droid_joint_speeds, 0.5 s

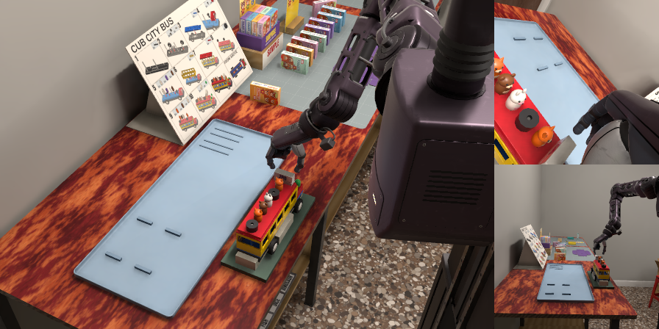R joints 39 97 -105 131 -20 -40 110, 255 -347 151, 0 0 -100, 99 -11 0, 27, tips 12 11 104, 12 65 105, 5 36 62, -9 33 56, -18 33 50. Torso joints 805. Base. Camera 244 605 987, 7 -75 -66, -99 -10 0

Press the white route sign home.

[0.00, -0.01, 0.00, -0.01, -0.01, 0.00, 0.01, 0.80, 0.000, 0.011, 0.000, 0.000, -0.014, 0.000, 0.000, 0.000, 0.000, 0.000, 0.000, 0.000, 0.000, 0.000, 0.000, 0.000, 0.000, 0.000, 0.000]
